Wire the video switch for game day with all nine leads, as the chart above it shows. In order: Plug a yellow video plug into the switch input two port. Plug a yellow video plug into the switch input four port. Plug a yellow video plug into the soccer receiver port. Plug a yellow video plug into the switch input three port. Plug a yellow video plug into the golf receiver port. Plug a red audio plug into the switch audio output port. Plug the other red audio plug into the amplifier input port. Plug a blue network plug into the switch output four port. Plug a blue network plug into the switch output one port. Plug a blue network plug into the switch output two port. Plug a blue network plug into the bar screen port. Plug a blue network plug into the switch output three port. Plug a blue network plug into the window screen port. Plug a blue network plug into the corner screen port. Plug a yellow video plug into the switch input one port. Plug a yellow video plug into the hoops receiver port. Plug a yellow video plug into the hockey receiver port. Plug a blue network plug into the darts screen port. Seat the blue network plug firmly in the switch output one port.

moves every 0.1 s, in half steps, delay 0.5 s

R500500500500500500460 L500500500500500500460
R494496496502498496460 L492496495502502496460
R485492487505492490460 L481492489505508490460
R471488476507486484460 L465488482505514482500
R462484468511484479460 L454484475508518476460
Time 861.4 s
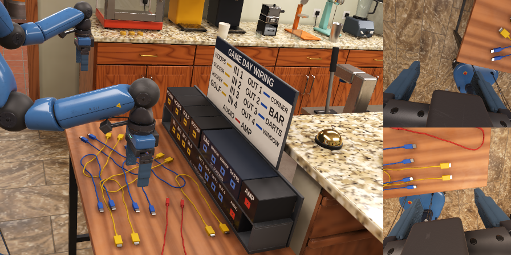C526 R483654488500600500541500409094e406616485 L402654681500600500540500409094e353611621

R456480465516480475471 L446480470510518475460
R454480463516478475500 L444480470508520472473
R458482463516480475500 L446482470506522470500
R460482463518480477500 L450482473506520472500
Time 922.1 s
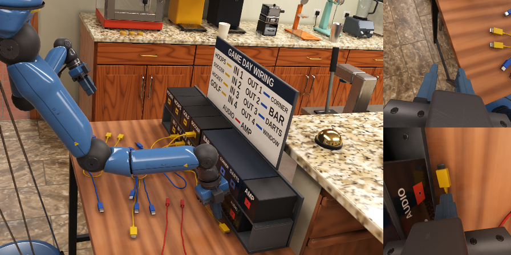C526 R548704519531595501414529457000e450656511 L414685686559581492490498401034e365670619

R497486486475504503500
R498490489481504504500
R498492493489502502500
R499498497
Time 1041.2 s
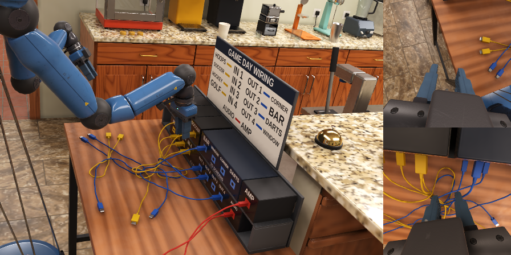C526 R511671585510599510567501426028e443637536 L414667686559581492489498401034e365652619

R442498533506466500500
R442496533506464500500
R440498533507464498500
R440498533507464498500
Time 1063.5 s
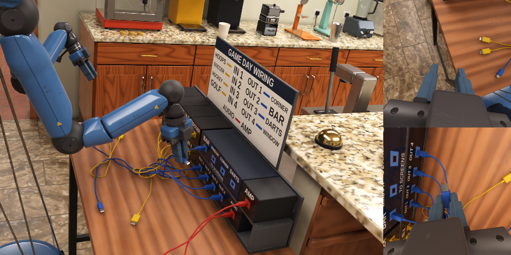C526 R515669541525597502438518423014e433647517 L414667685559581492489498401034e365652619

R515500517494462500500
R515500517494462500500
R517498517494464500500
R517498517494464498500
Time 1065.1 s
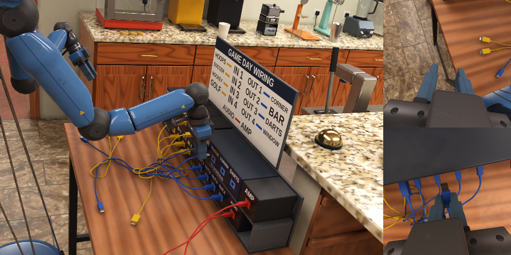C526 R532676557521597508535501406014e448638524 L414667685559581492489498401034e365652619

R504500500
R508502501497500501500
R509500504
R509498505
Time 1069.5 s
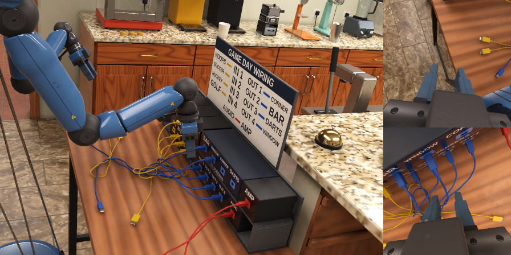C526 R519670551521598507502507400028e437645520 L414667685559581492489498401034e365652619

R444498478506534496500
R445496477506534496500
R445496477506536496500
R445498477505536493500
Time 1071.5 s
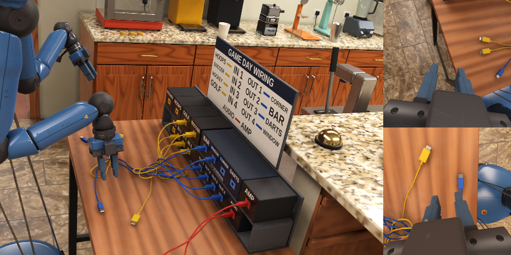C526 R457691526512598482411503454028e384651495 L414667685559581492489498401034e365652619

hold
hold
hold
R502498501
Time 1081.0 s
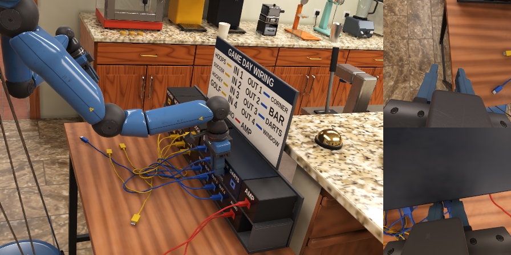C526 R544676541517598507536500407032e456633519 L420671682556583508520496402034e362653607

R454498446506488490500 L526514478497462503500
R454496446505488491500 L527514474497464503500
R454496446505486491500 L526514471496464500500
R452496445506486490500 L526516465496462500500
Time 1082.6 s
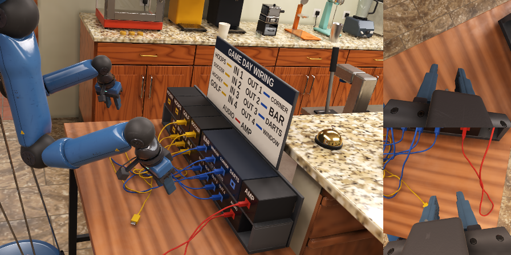C526 R501667493537585537568501427034e413652500 L446685650515590542598492483034e363653606

L537516437494462498500
L527526440495466502500
L514534446495470507500
L498534461496480511500
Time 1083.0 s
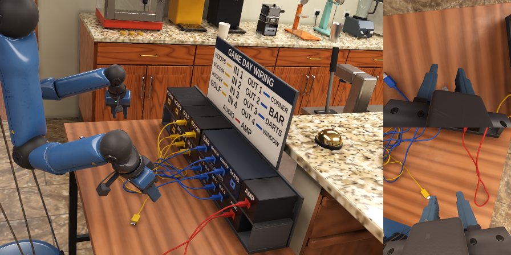C526 R493667484539581544574502432034e410653499 L454688637505591542599491508034e375652607

L487530478496492511500
L488518491497498507500
hold
L500500500
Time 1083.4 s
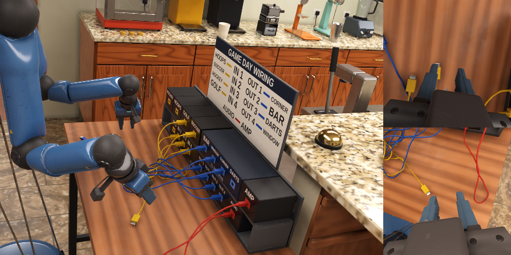C526 R492667483538581545574502433034e410653499 L461694622491592538592494538034e387650605

hold
hold
hold
R499500497
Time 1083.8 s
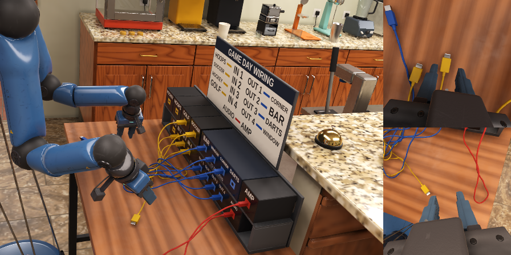C526 R492667483538581545574502433034e410653499 L459698619484592536591500541034e389649604

hold
hold
hold
L498516506
L495534509500502500500
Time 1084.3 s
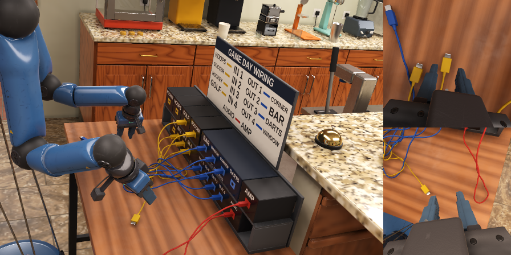C526 R492667483538581545574502433034e410653499 L459698619484592536591500541034e389649604

L495544509
L497544507
L499538504
L497528501
L498514499
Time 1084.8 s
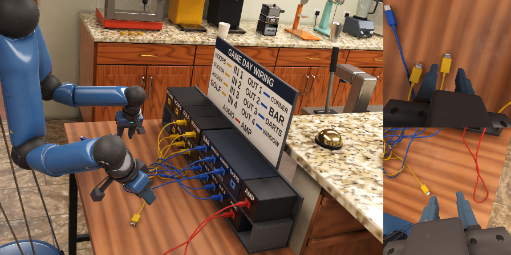C526 R492667482538581545574502433034e410653499 L459701620484592536591500541034e389649604

hold
L500498500500502500500
L500498500500502500466
hold
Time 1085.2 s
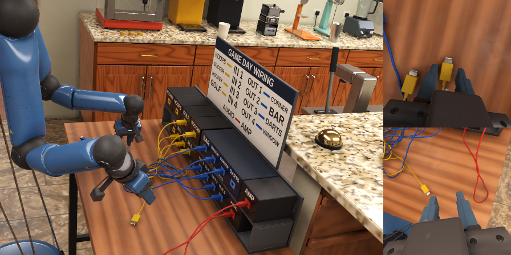C526 R492667483538581545574502433034e410653499 L458710621484592536591500541034e388650605

hold
hold
hold
hold
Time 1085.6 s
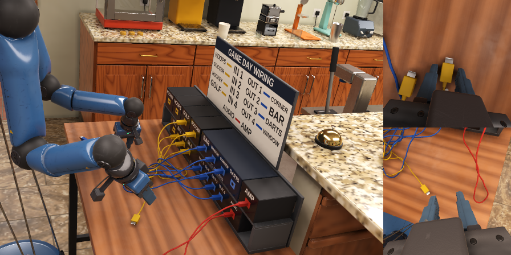C526 R492667482538581545574502433034e410653499 L458711621484592536592500540034e388650605

hold
hold
L502476501501500498500
L505448504501502496500
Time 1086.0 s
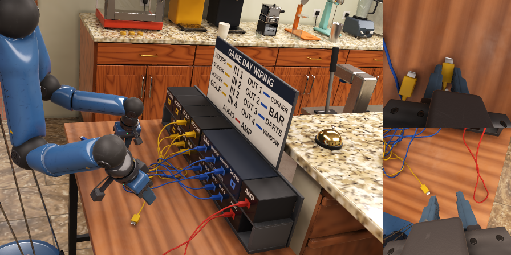C526 R492667482538581545574502433034e410653499 L458711621484592536592500540020e388650605

L514424508503510493500
L525408514505516487500
L530400516506520483500
L533400519506522483500
L536412523505526487500
L536428523504532491500
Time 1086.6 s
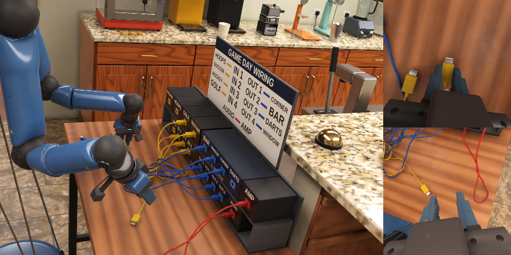C526 R492667483538581545574502433034e410653499 L460701622489592537593497537020e387650605

L534454522502536494500
L531478520502536501500
L529492520501536503500
L527498519500536504500
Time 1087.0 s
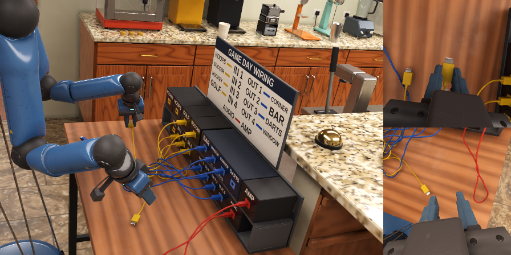C526 R492667482538581545574502433034e410653499 L466682625505591541596485522020e387650605

L525500518502536505500
L525500518502536505500
L525500518502536505500
L525500518502536505500
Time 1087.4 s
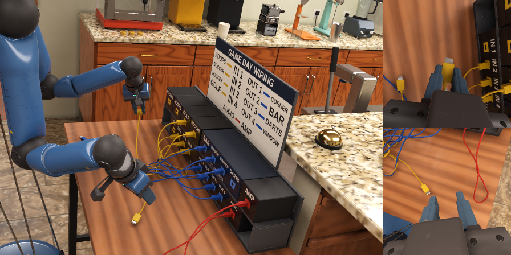C526 R492667482538581545574502433034e410653499 L473673630517590539598483496020e389649607

L525498518503536503500
L526498516503536503500
L527500519505536504500
L527500519505536504500
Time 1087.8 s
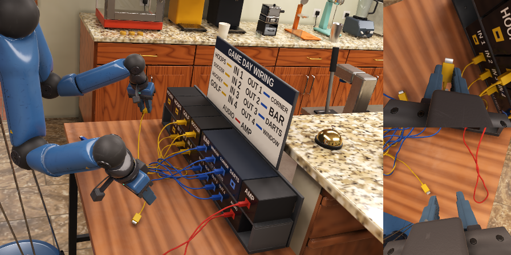C526 R492667482538581545574502433034e410653499 L479673634524591534594487468020e391649609

L525500518505536504500
L525498518505536504500
L525498518503536503500
L525502518504536501500
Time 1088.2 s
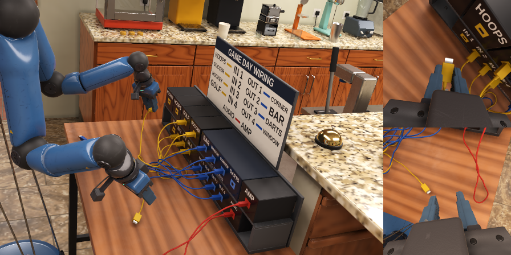C526 R492667482538581545574502433034e410653499 L485673638530591529582491443020e394648611

L525520518506536502500
L526540516506532502500
L520558514503522499500
L514568508501512498500
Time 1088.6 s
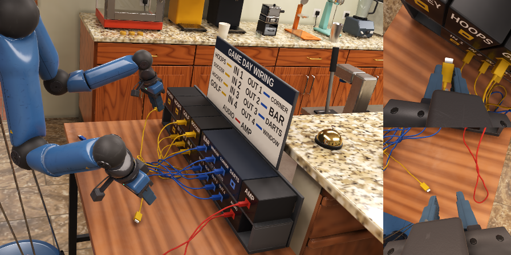C526 R492667482538581545574502433034e410653499 L491673642534591523563496422020e397646614

L510572506500506500500
L509570505500504500500
L507558503
L504544501500502500500
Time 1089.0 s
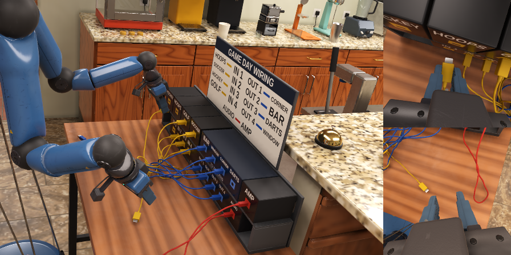C526 R492667482538581545574502433034e410653499 L497680646538591517542500409020e399645616

L502524501
hold
hold
hold
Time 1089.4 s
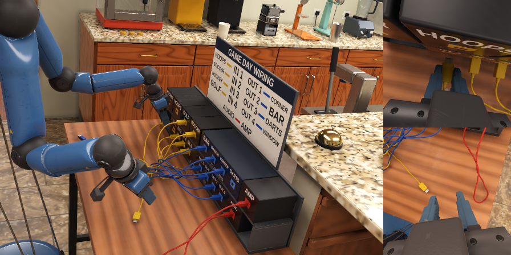C526 R492667483538581545574502433034e410653499 L499696647539591515537500407020e400645617

hold
hold
L499498497
hold
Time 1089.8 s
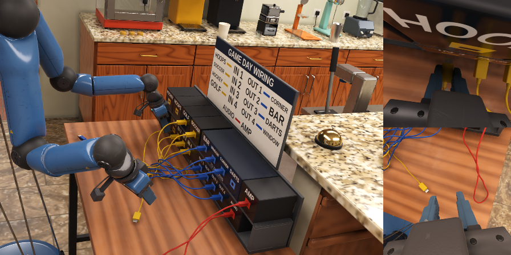C526 R492667483538581545574502433034e410653499 L500700647539591515536500407020e400644617

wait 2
L501500503
L505500504
L507500503502502501500
L509500504
L511500504
L511498504
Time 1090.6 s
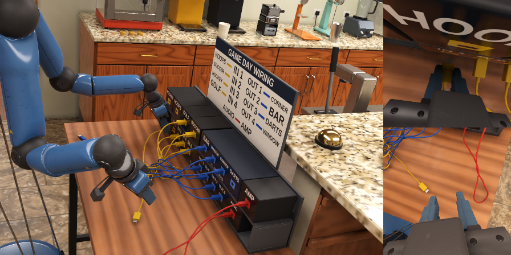C526 R492667482538581545574502433034e410653499 L500700647539591515536500407020e400644617

L509498504
L513498505
L517498506
L519498507
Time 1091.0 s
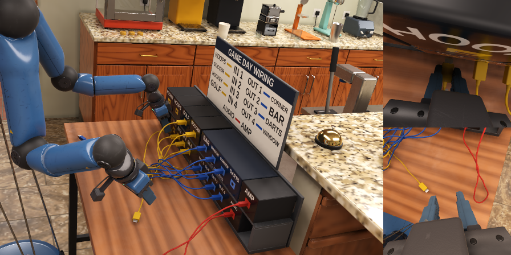C526 R492667483538581545574502433034e410653499 L501700648539591515536501407020e402643618

L521500508
L524500509
L526500510
L524500509
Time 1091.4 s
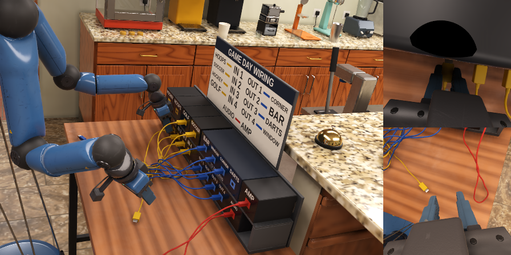C526 R491667482538581545574502433034e410653499 L502700648538591515536501407020e404642618

L530500511
L534500513
L507506503499500502500
L507506503500500500500
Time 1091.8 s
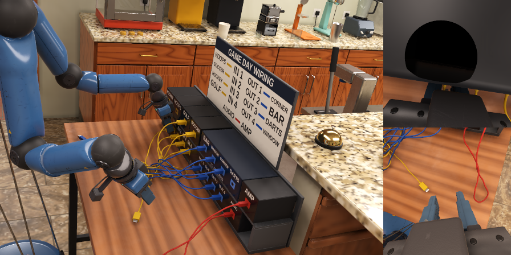C526 R491666482538581545574502433034e410653499 L504700649537592515536501407020e406641619

hold
hold
L509506504
hold
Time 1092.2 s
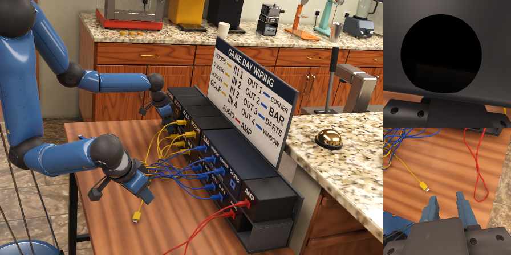C526 R490666482539580545574502433034e410653499 L504700649536592514536501407020e407640619

hold
L507506503
L504506501501500498514
L502506501
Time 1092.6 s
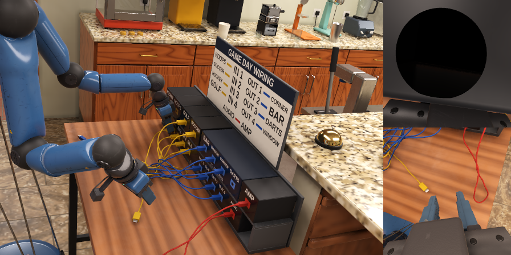C526 R491666482538581545574502433034e410653499 L504700649535592514536501407020e407641619

hold
hold
hold
hold
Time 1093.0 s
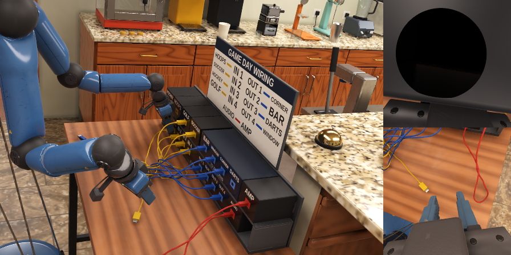C526 R491667482538581545574502433034e410653499 L504700649535592514536501407020e406641619

hold
L493486497
L485466494
L480442490499498502500
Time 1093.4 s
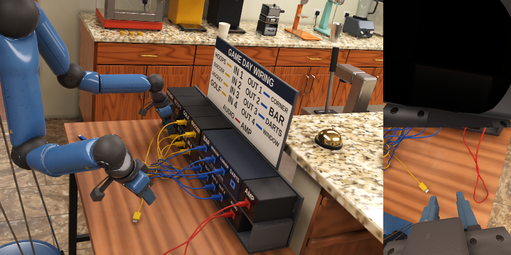C526 R492667483538581545574502433034e410653499 L504701649536592515536501407034e406641619

L479420488499494502500
L480406486499488502500
L478402485499482504500
L473418481497476503500
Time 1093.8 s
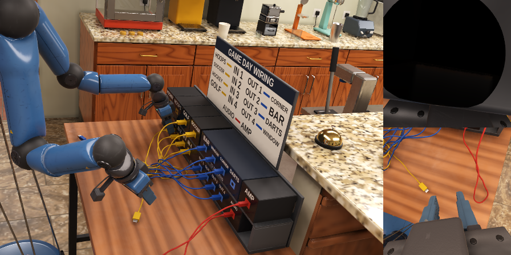C526 R492667482538581545574502433034e410653499 L503699649536592515536501407034e404642618

L466446476493470502500
L459472472491466501500
L456488470491466501500
L456496470489466500500
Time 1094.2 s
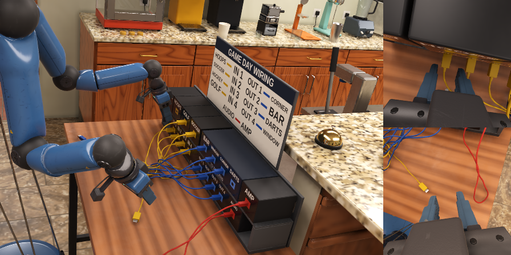C526 R492667482538581545574502433034e410653499 L498678646533593517544501410034e403643617

L455500472489466500500
L458500471492466499500
L458498471493466497500
L456498470491466496500
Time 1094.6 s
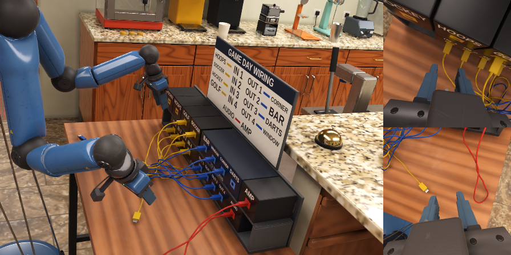C526 R492667483538581545574502433034e410653499 L491670640529594519562497421034e400645614

L456498470491466496500
L458498471491466496500
L456498470491466495500
L456498470491466495500
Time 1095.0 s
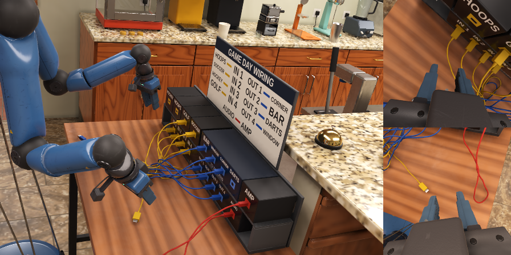C526 R492667483538581545574502433034e410653499 L480669633525595520582490443034e393648611

L456498470493466495500
L456498470494466493500
L456500470495466492500
L456502470495466492500
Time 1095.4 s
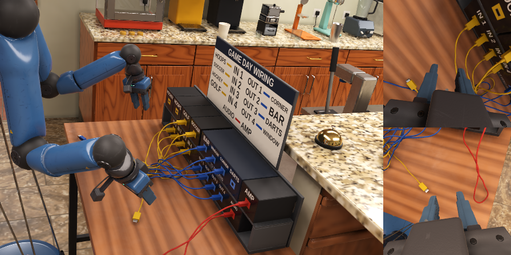C526 R492667483538581545574502433034e410653499 L470669626524595519593484468034e386650608

L456506470494466493500
L457524473496468500500
L461548474496472511500
L469564481497478518500
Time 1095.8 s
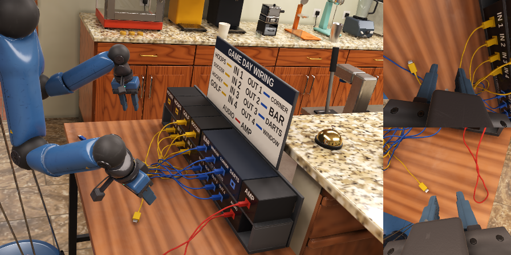C526 R492667482538581545574502433034e410653499 L460669620523595521597477494034e377652606

L479572488496484522500
L485572490495488524500
L486570492495492524500
L488560493495494519500
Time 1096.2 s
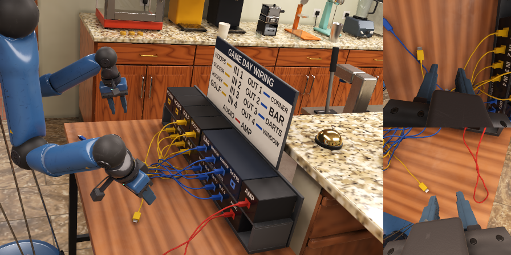C526 R492667482538581545574502433034e410653499 L451673614520595523596476516034e369653606

L490548494497494514500
L493530497498496510500
hold
L500500500
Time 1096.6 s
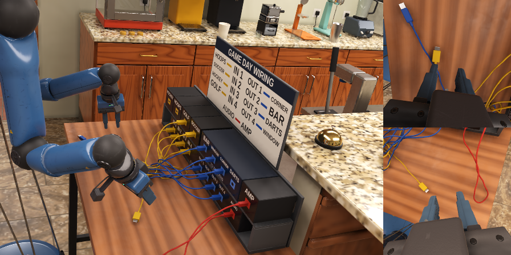C526 R492667482538581545574502433034e410653499 L447688611500598522596494528034e370653606

hold
hold
hold
hold
